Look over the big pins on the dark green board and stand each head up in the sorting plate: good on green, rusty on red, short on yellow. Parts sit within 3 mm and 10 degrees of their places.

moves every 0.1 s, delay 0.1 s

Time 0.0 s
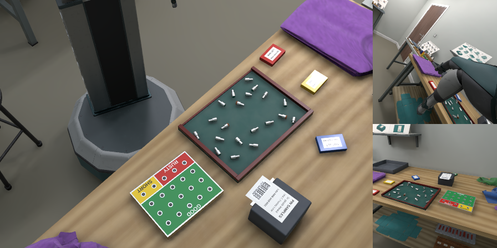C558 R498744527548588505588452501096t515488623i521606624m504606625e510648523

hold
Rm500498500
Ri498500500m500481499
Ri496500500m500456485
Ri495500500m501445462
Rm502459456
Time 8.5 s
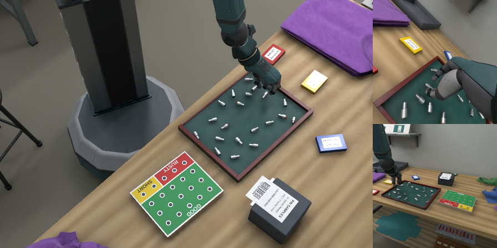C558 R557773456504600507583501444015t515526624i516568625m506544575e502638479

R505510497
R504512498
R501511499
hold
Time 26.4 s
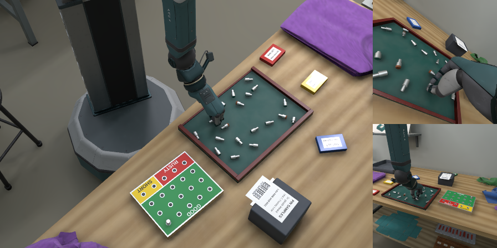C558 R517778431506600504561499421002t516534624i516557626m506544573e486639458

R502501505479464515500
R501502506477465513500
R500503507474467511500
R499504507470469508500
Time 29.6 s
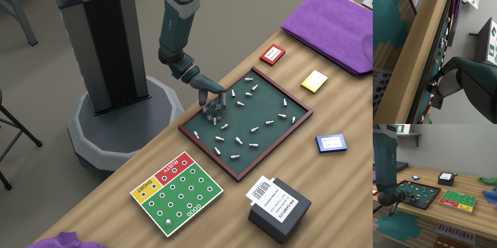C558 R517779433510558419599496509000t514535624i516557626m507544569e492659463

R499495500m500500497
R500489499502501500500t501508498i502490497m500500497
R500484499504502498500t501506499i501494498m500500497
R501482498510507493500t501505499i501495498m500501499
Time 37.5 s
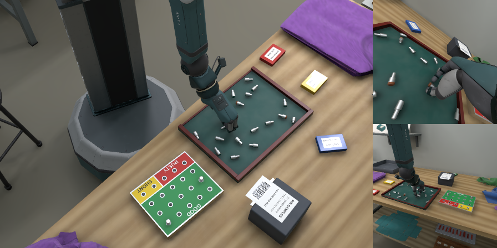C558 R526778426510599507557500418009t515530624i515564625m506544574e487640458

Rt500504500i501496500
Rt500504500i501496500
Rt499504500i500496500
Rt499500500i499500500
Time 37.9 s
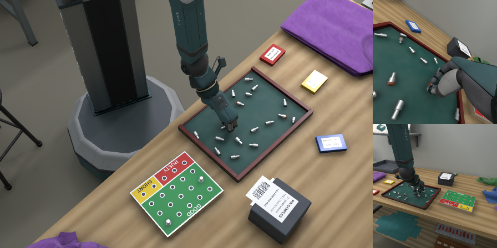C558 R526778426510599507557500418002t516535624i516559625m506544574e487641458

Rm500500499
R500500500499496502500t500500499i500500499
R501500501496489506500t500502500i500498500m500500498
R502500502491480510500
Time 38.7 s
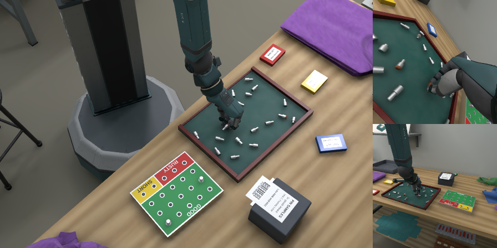C558 R527778426493599488583499444001t515535625i516559626m506544572e489640460

R499503506474469509500
R498504506471471507500
R498505506468473504500
R497505506470479502500
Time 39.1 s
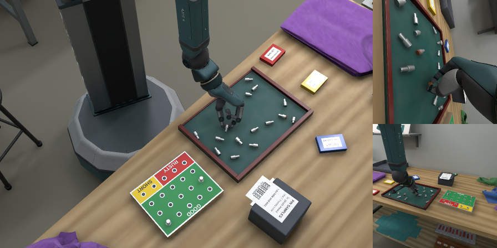C558 R527778427493586450599499486001t515535624i516559626m506544572e491644462

R497505504476486500500
R498503502485492499500
hold
R500501500498499500500
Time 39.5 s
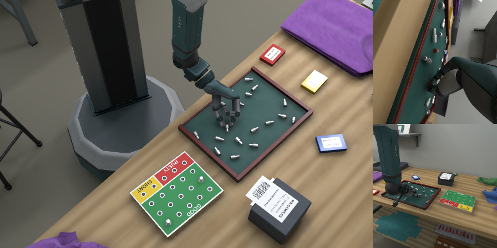C558 R526778427507564424600500509001t514535624i516559626m506544572e493653463

hold
hold
R499502500497500498500t500501500i500499500
R499504501495499496500t500501500i500500501
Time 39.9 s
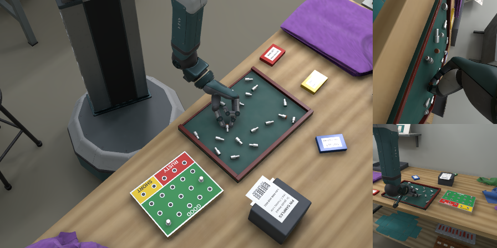C558 R526779427507563423600500510001t514535624i516559626m506544572e493654464

R499504501495499496500t500498500i500502500
Rt500496500i499504500
R500502500500500500500i500504499
R500502500
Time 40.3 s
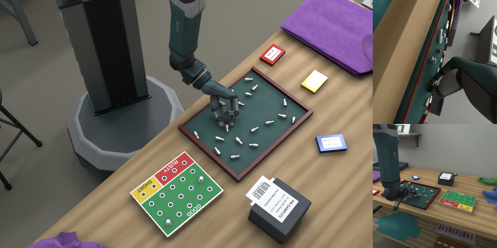C558 R526779427511558419599496511003t514534624i515560626m506544572e493658464

hold
Rt501499500i499503501
Rt502505500i500497500m500500502
Ri501496500
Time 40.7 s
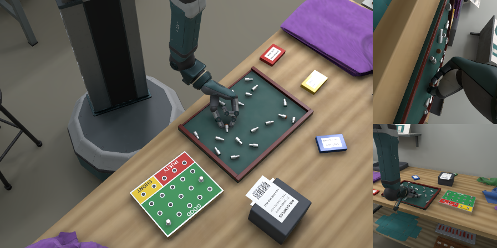C558 R526779427511558419599496511006t513532624i515561625m506544572e493658464

Ri501495500
Rt502505500i501494500
Rt501502499i500497499
Rt502506498i501494497m500500499
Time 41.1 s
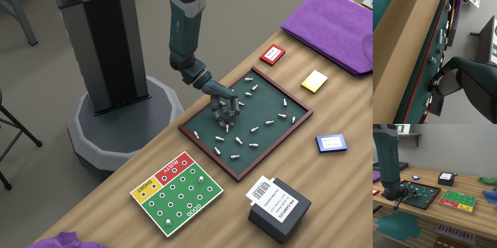C558 R526779427511558419599496511002t514535625i515559627m506544574e493658464

Rt502510497i502490496m500500497
Rt502511497i502488496
Rt502510497m500500497
Rm500500497
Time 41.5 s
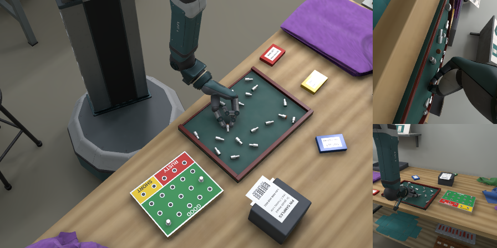C558 R527779427511558419599496511000t514537624i516559626m506544572e493658464

Rm500500497
Rm500500497
hold
R499501500m500500497
R499498500
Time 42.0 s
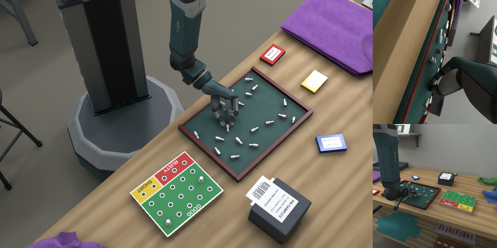C558 R527779427511558419599496511000t514537624i516559626m507544568e493658464

R499494500
R500488499502501499500t501508498i501491497m500500497
R501484499504503497500t501505498i501494498
R501483498512508493500t501504499i501495499m500500499
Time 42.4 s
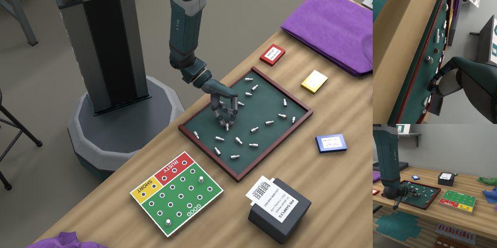C558 R526777427511559420599496510000t514536624i516558625m507544565e493655464

R502483497519513488500m500500501
R502484495524518484500i501496499m500500502
R502486494527520482500m500500502
R501488493527522481500
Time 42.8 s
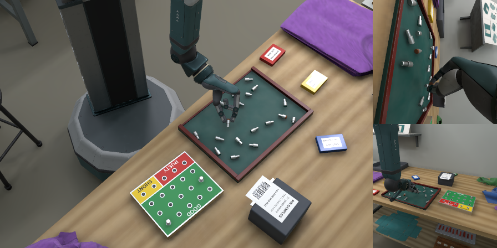C558 R527771427509575434598481491001t514535624i516558626m507544565e492646463

R501489493527522481500
R500491493526523481500
R499491492526523482500
R497493492525524482500t501506498i500495498m500500501
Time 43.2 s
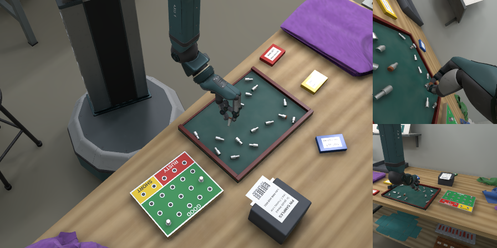C558 R528767425515592463581467452001t514535624i516558626m507544566e489639461

R497494491524524481500t501505498
R494497490523525481500
R490497486523526482500
R483498481522527482500t501507498i501494498m500500499
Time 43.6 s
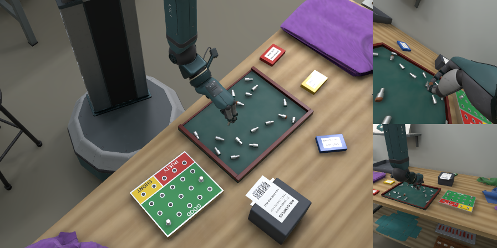C558 R527765423532594488551472418001t514535624i516558625m507544567e486636458

R476500475520529483500t501506499i501495499
R466502468517529484500i501494498
R457503461513528487500t501505499i501496499
R450504458508523492500
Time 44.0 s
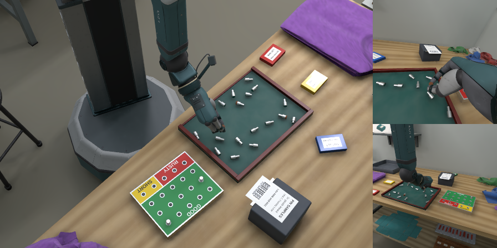C558 R519764414552585498509491401001t514535624i516558625m507544566e479636452

R447506459503518496500t501506498i501495498
R450510465500513499500t501507498i501493498
R458513473500510501500t501508498i501492498m500500499
R474512484500506501500t501509497i501491497m500501498
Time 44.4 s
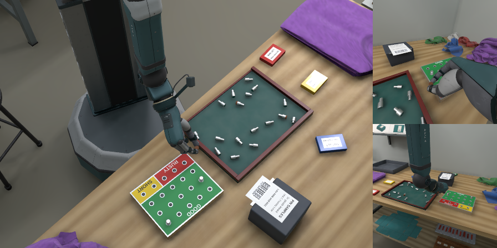C558 R500767398557581489482499402001t514536624i516558625m507544566e466639444

R488510494t501510497i501490497m500501498
Rt501507498i501494498
R499502500t501505499i500496499
Rm500499501
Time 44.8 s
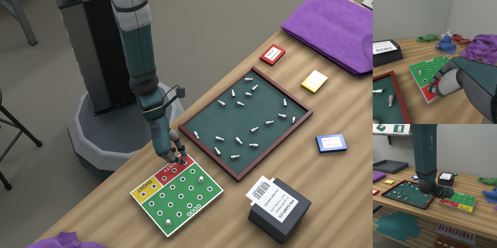C558 R493771394556582486477499403001t514536624i516558625m507545564e462643441

Rm500499502
hold
hold
R500500499
R500502499
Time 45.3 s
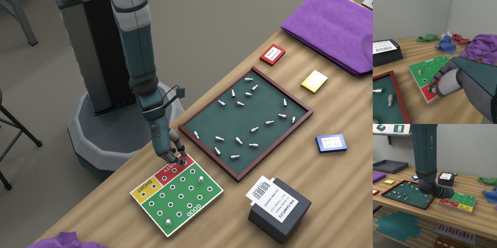C558 R493771394556582486477499403001t514536624i516559626m507544566e462643441

R500505500
hold
hold
hold
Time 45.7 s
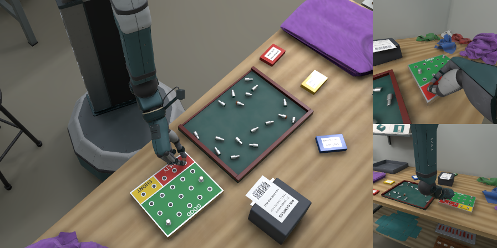C558 R493772394556582486477499403001t514536624i516559626m507544566e462644441

R500502500
R500504500
R500505500
R500504500
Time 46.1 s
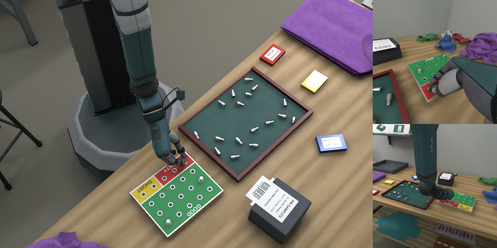C558 R493773394556582486477499403001t514536624i516559626m507544566e462645441

hold
hold
hold
R500501500t500502499i500497499
Rt500501500i500499500
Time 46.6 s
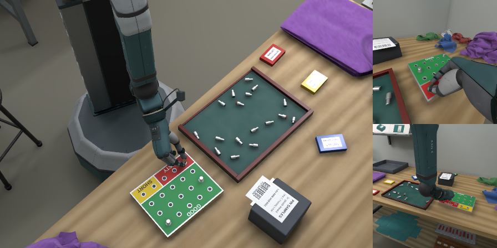C558 R493774394556582486477499403001t514536624i516559626m507544566e462646441

Rt500498500i500502500
Rt500496500i499505500
Rt500495500i499505500
Rm500500501
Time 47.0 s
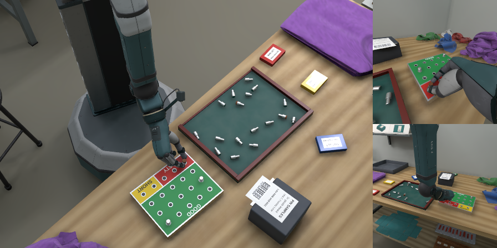C558 R493774394556582486477499403005t514533624i515561626m507544566e462646441

Rt501498500i500501500m500500502
R500499500t501496500i500504500m499501504
R500492500t501491500i500509500m499501504
R504485501500498501500
R520482506499489508500m500500502
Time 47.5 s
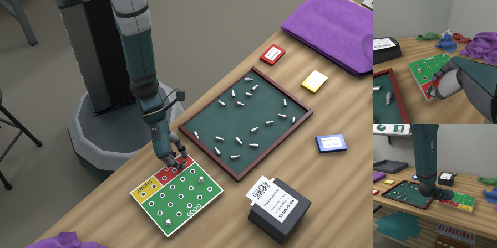C558 R493773394556582486477499403015t515527625i515567626m506545569e462645441

R539484512498478516500m500500502
R553490518497470522500
R559495522497466523500
R561501526496464523500m500499501
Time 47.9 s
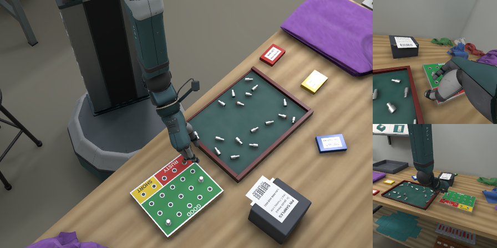C558 R506768398542591497504495400023t515521625i515573626m506545572e469637446

R559505529495464522500
R553511529495467519500m500499501
R543514526496472515500m500499501
R526514517498483509500
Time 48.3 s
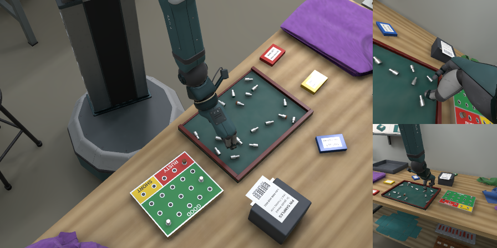C558 R527770409512599504552497415023t515521625i515573626m506544573e482637455

R511510508m500500501
R503505502500499500500
R501502501
hold
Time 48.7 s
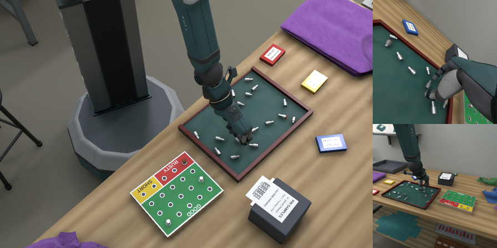C558 R534774413503600503565500424022t515521625i515573626m506544574e486641457

hold
R502504498
R504508496
R503510497
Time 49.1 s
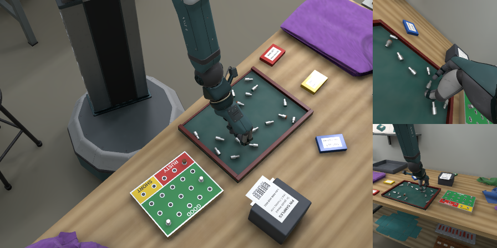C558 R534775413503600503565500424022t515521625i515573626m506544574e486642457

R501508499
R500504500
hold
hold
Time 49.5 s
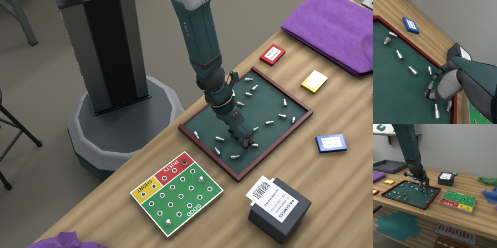C558 R535778412503600503565500424022t515521625i515573626m506544574e486646457

Ri500500499
Rt500506500i500493499
Ri500494500
hold
Rt500505500i500495500
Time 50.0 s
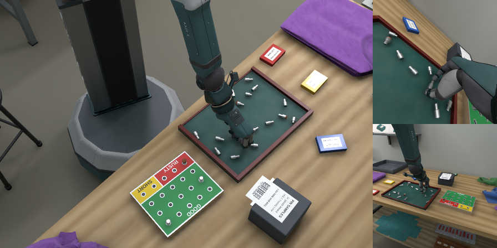C558 R535778412503600503565500424016t515526625i515568626m506544574e486646457

Rt500505500i500494500
Rt500500499i500496500
R499501500501501499500t500501499i500498499m500500499
R498501499504508495500
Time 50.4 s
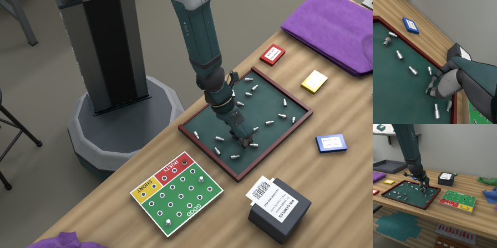C558 R535778412503600503565500424013t515527625i515567626m506544574e486646457

R498501499507517490500
R497501498510525483500m500500499
R495502499511531477500
R494503500510532472500
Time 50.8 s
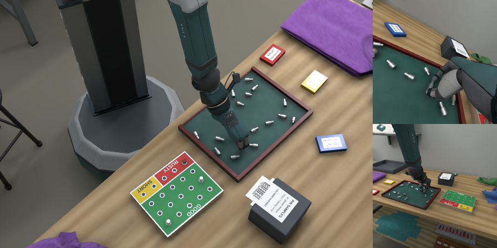C558 R535778412522597510542500409013t514527624i515566625m506544573e486646456

R494504501508530470500
R495504501504523473500
R496504500502515479500
R497503500501508488500
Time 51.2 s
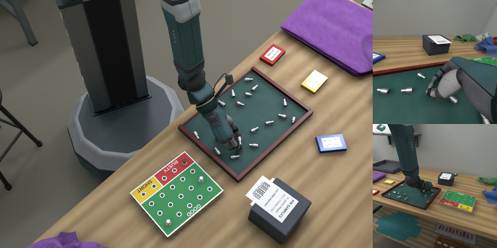C558 R534778412559580503506500400013t515527624i515567625m506544573e485651455

hold
hold
R500500500t500501500
R500499499i500499500
R500493499t500499500i500501500
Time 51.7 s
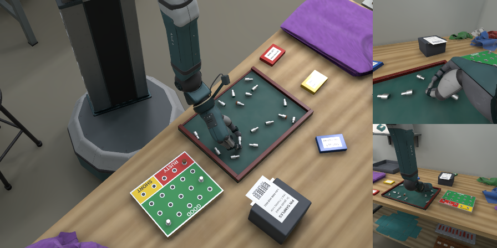C558 R534778412565576501501500400013t515527624i515567625m506544573e484654455

R500488499t500497500i500504500
R500489500t500495500i500505500
hold
Ri500503500m500500501
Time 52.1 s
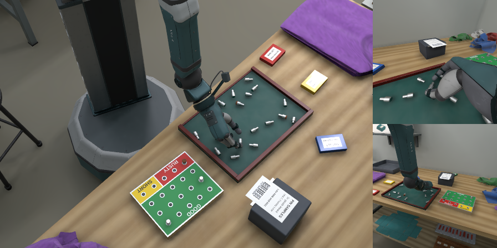C558 R534775412565576501501500400019t515523624i515571625m506544573e484651455

hold
R500500500499499501500t500506500i500495500
R500498500496496504500t500505500i500495500m500500501
R501497500492491508500t500505500i500495500
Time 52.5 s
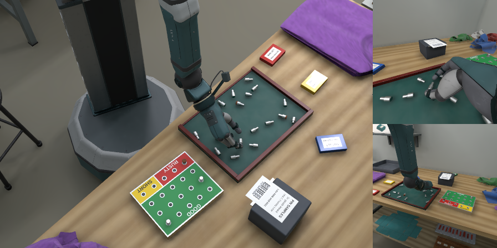C558 R534775412564577501502499400018t515524624i515570625m506544574e484651455

R503496501486483515500t500499500i500499500
R504495503479476521500t500501500i500499500m500500499
R505495504474471526500t500502500i500497500m500499500
R505497505472468528500t500501500i500499500m500500499
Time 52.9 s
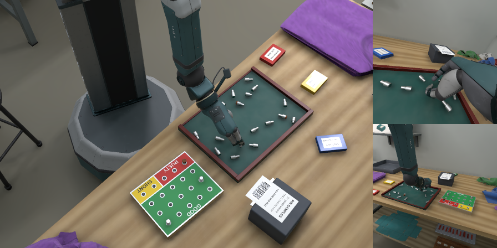C558 R534773412545589496530480407014t515527624i516567625m506544574e485648455

R505499505471467529500t500501500i500498500
R505500505471468528500t500501500m500501500
R504501506471468528500
R503502507470468528500i500498500m500500501
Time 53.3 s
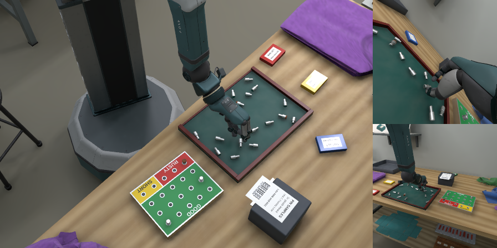C558 R535773413514594470576471443012t515528624i516565626m506544573e487646458

R502504507469468527500m500499500
R501505507470469526500i500499500m500500501
R501505505476476521500i499500500
R500505503483483515500
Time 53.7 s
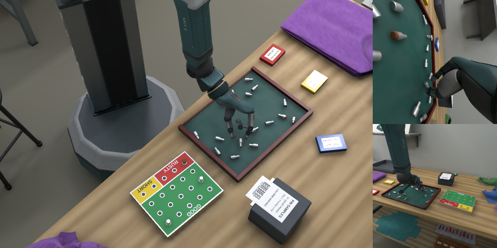C558 R535774414502577436599491491010t516528624i516564626m506544574e490648461

R500507502491491508500
R500509501
R500509500
R500507500
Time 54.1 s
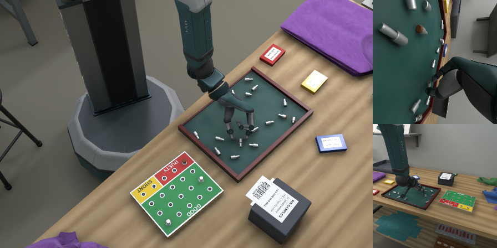C558 R535776415502569428600500503011t516529624i515564626m506544574e491651462

R500504500
hold
hold
Rt500501500
R500500500499499500500t500505500i501494500
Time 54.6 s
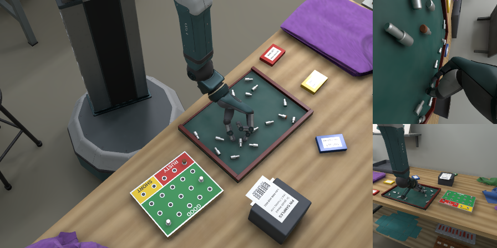C558 R535778415502569428600500503010t515529624i515564626m506544574e491653462

R499503501492497498500
R498505502486495495500t500505500i501494500
R498505502489496496500t500504500i501494500
Rt501504500i501493500
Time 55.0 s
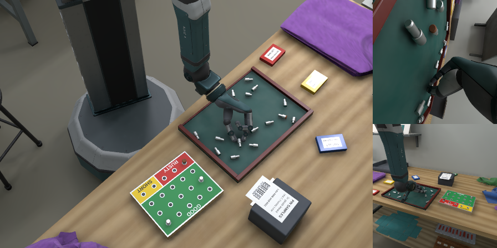C558 R535779415508560420600497507003t514533624i516559626m506544575e491657462

R500502500499500500500t501501500i500497499
Rt501505498i501494497m500500499
Rt502509497i502491496m500500497
Rt502511496i502488495
